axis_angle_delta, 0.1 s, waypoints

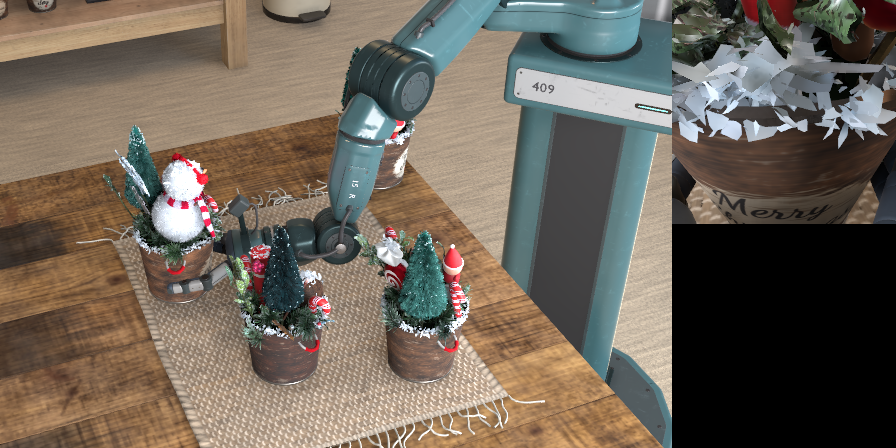R 508 -458 62, 50 -86 -12, -87 -50 0, 85, tips 0 -50 122, 10 50 124, -10 48 124. Camera 1567 178 1021, -76 -29 -59, -36 93 2

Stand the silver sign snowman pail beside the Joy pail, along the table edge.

position: -0.1 -0.5 0.0; rotation: -0.17 -0.21 -0.96 1.5; gripper: 7.0; thumb: 0.0 3.1 -0.2; index: 0.0 -2.7 0.0; middle: 0.0 -2.7 -0.1
